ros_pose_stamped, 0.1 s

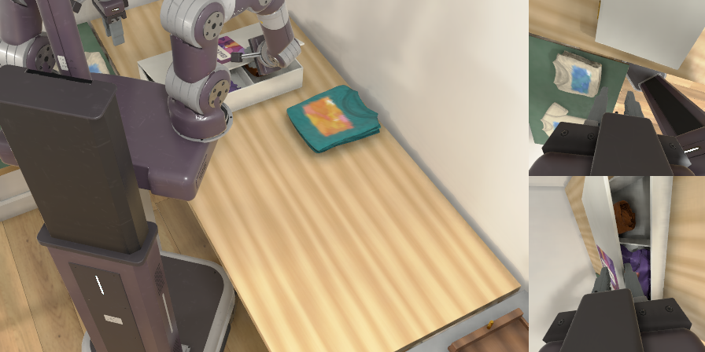R 448 -194 165, 56 50 -66, -50 -43 -75, 28. L 337 133 260, 0 0 -100, -69 -73 0, 32. Base. Camera -839 -555 1313, 61 16 -78, 25 -97 0
right_pose: {position: {x: 0.4483, y: -0.1939, z: 0.1650}, orientation: {x: -0.830, y: 0.376, z: -0.168, w: 0.376}}
right_gripper: {position: 0.0277}
left_pose: {position: {x: 0.3369, y: 0.1328, z: 0.2602}, orientation: {x: -0.929, y: 0.369, z: 0.003, w: 0.001}}
left_gripper: {position: 0.0323}
base: {forward: 0.0000, left: 0.0000, turn_left: 0.000}

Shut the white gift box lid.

right_pose: {position: {x: 0.4456, y: -0.1964, z: 0.1540}, orientation: {x: -0.828, y: 0.377, z: -0.168, w: 0.380}}
right_gripper: {position: 0.0275}
left_pose: {position: {x: 0.3370, y: 0.1329, z: 0.2601}, orientation: {x: -0.929, y: 0.369, z: 0.003, w: 0.000}}
base: {forward: 0.0000, left: 0.0001, turn_left: 0.000}
